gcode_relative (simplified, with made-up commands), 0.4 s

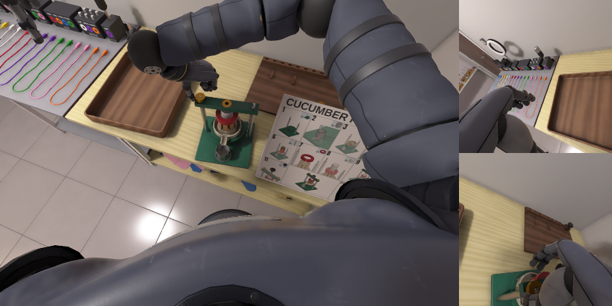R 514 -12 209, 0 0 -100, 54 -84 0, 44, tips 15 16 125, 24 74 126, 6 75 125, -10 40 66, -21 39 59. L 552 270 430, 1 0 -100, -97 -26 0, 96, tips 15 12 123, 21 -106 124, 4 -106 125, -13 -107 122, -28 -104 102. Base. Head -12 66. Camera 108 -12 651, 40 -8 -91, -21 -98 0

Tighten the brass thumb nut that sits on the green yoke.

T1 G91 G1 X-5.1 Y1.7 Z0.7 A0.0 B0.0 C10.3 S39.7
T1 M100 (thumb) -0.2 1.0 0.5
